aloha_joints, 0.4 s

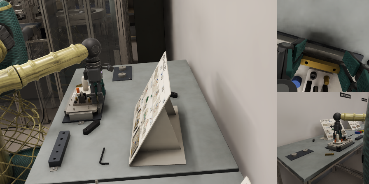R joints 110 106 74 120 -94 -95 36, 440 -652 66, 1 -1 -100, -38 -93 0, 71. Torso joints 613. Base. Camera 148 -1936 672, 32 85 -42, 92 -39 -8
[1.916, 1.858, 1.297, 2.092, -1.633, -1.663, 0.630, 0.64, 0.613, 0.000, 0.000, 0.000]

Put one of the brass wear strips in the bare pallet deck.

[1.909, 1.859, 1.283, 2.091, -1.641, -1.644, 0.628, 0.55, 0.613, 0.000, 0.000, 0.000]
